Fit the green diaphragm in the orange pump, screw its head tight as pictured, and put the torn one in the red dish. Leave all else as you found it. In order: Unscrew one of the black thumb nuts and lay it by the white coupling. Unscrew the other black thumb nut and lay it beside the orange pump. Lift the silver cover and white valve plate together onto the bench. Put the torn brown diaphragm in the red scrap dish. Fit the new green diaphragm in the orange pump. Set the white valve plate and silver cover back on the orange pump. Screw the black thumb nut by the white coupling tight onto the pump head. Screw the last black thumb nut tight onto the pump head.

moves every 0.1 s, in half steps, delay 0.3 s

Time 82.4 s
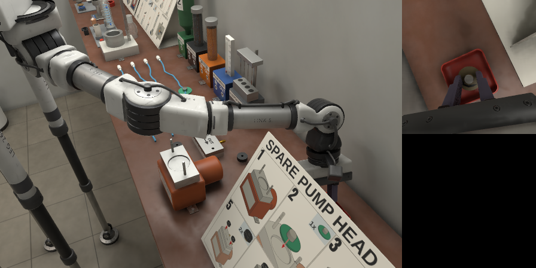C541 R562663362507592462402500481029e468598384

R456440531504482505500
R434452547503478506500
R421470560505474507500
R414484568507470508500
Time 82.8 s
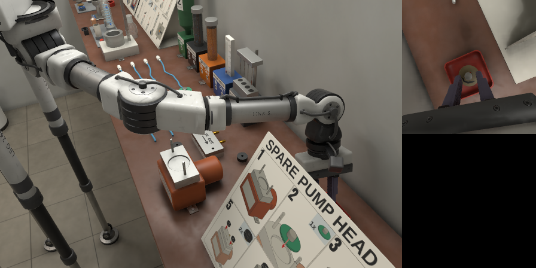C541 R559654365508593464403499476029e462591377

R414490572508466506500
R418492577508466506500
R423496581507466508500
R429498587506468506500
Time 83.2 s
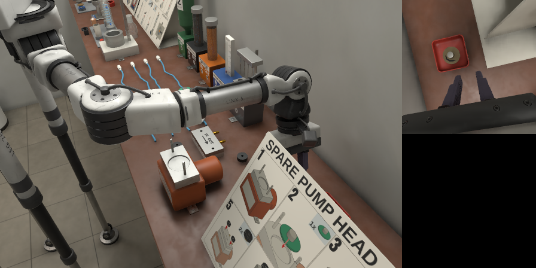C541 R542647378511594469410496456029e448589364

R431500590506470506500
R435500592506468506500
R439502594506464506500
R442504596505462503500
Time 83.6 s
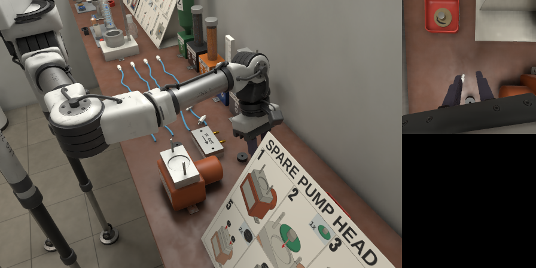C541 R526646395515596476424496435029e441589360

R446504598505464503500
R447506599504466502500
R447506599504466502500
R448506597504468500500
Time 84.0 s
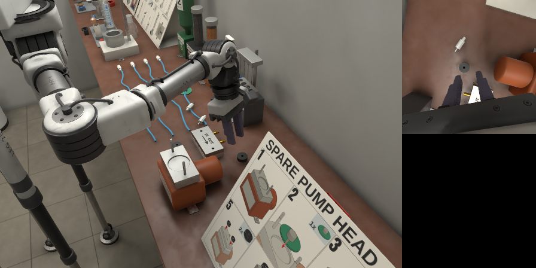C541 R511646418518597484446497416029e441592359

R451506596504470500500
R452508599503470499500
R452508599501470498500e555460538
R455508598501472498500e560458545
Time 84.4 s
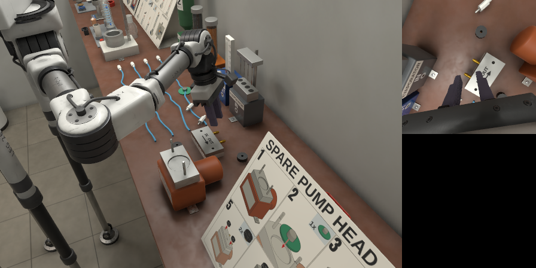C541 R501647437521597491466498406029e447594364

R455508598503472499500e560488553
R454510600504470497500
R456508599502470496500
R456508599500468496500
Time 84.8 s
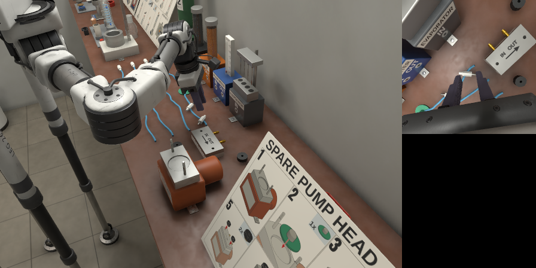C541 R491649459524597496487499401029e460590374

R456508599500468496500
R458508596503470495500
R461508586503472495500
R470506565500478496500
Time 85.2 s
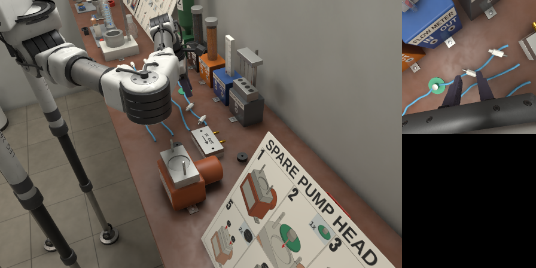C541 R481651481527596503511500401029e473591391

R481502544499486497500e521494550
R491500520
R497500505
hold
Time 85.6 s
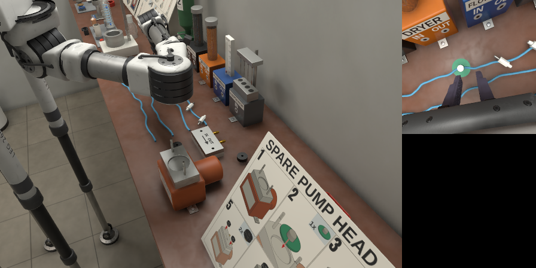C541 R473652497529595509529500404029e480592406

hold
R510512503
R519526508
R522536510
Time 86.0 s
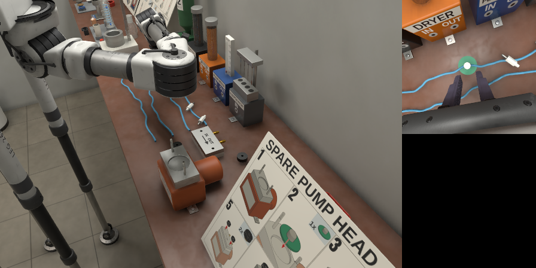C541 R472653499529595509530500405029e481592407

R522540510
R517536507
R511528506
R505516503
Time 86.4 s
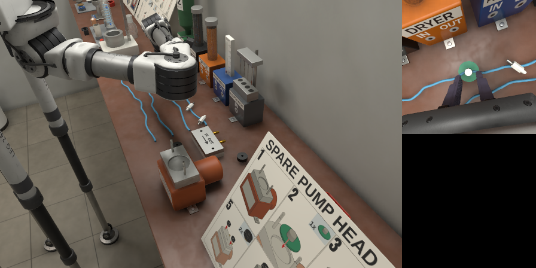C541 R477660501529595509530500405029e481595408

hold
hold
R500500500500500500480
hold
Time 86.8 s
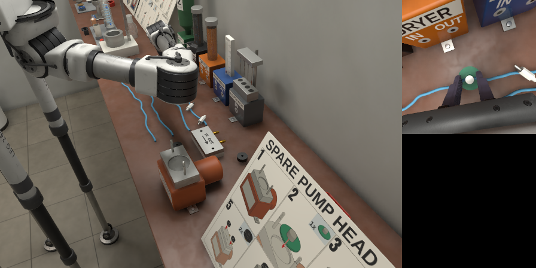C541 R478664501529595509530500405029e481597409

hold
hold
hold
hold
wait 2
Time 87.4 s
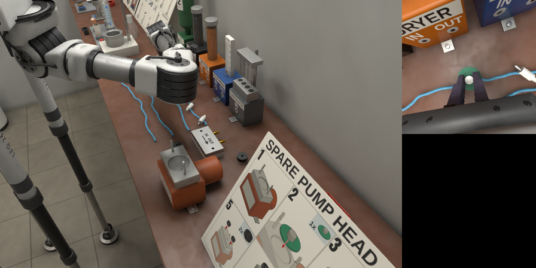C541 R478664501529595509530500405016e481597409

R499480497
R501460494
R506440476
R509430453500502500500
R514430431502506501500
R519436417500506500500
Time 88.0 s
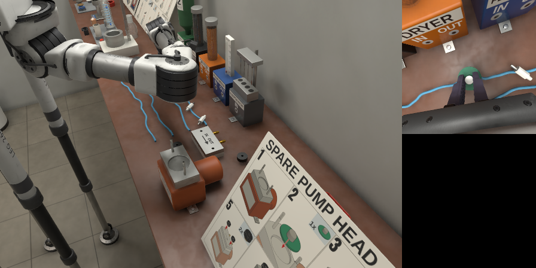C541 R478658500529595509530500405016e480593406

R520442411500504500500e441464407
R519446408500504500500
R520448407499506502500
R520450407497506501500
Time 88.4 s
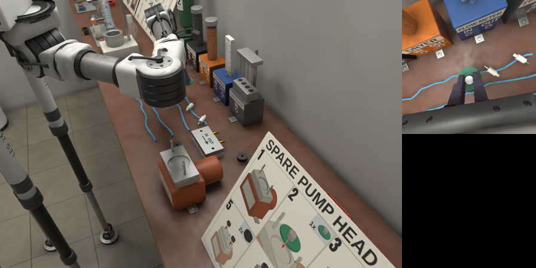C541 R482643485530595509527500404016e470586387

R519454406498506499500
R516456402500504500500e408492426
R512460400500504500500
R509466398500506500500
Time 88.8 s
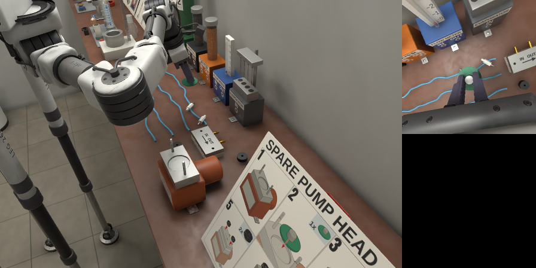C541 R486631464530595507523500403016e453582369

R505472396500506500500
R502476394500506500500e402510459
R497482394500506500500e401512465
R493488394500506500500e401518472
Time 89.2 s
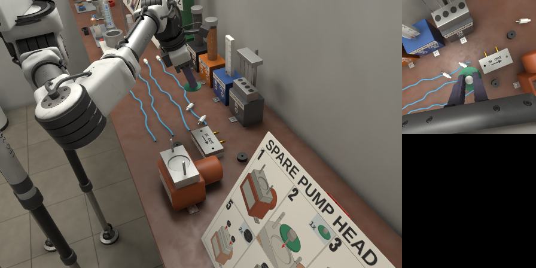C541 R489623442530595506520500402016e432584355

R489494392500506500500e402522480
R487500393498506499500
R484502394498504499500
R481504395500504500500e417526499
